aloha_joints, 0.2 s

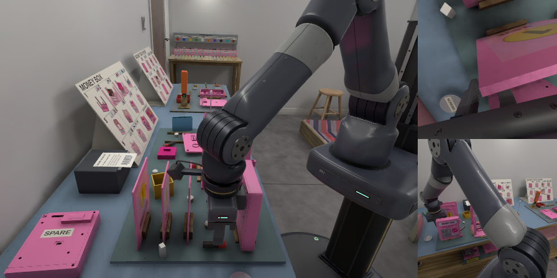R joints -3 53 74 -6 57 36, 570 5 55, -6 -9 -99, -50 -86 11, 28. Torso joints 506. Base. Camera 797 305 443, -49 -75 -44, -84 53 4
[-0.047, 0.925, 1.293, -0.104, 0.988, 0.636, 0.25, 0.506, 0.000, 0.000, 0.000]

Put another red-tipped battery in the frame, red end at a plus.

[-0.047, 0.964, 1.293, -0.108, 0.950, 0.632, 0.25, 0.506, 0.000, 0.000, 0.000]
